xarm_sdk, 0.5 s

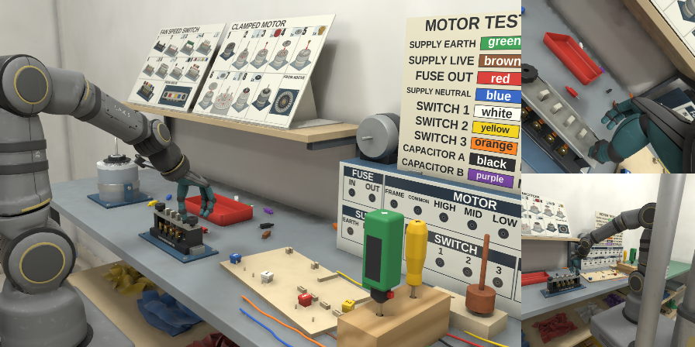R 435 129 90, 0 0 -100, 100 0 0, 37, tips 13 12 105, 20 62 106, 5 62 106. Base. Camera -135 -810 442, 61 76 -23, 78 -63 0
arm.set_servo_cartesian([434.6, 128.6, 89.6, 179.8, 0.0, 90.0])
arm.set_gripper_position(395)
arm.move_thumb(13.0, 11.7, 105.0)
arm.move_index(20.2, 61.7, 105.8)
arm.move_middle(4.8, 61.8, 105.7)
base.move(0.0, 0.0, 0.0)

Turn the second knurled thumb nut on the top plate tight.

arm.set_servo_cartesian([449.6, 105.1, 88.6, 179.7, 0.1, 90.0])
arm.set_gripper_position(290)
arm.move_thumb(11.2, 21.8, 103.7)
arm.move_index(19.7, 62.4, 105.8)
arm.move_middle(4.8, 61.9, 105.6)
base.move(0.0, 0.1, 0.0)
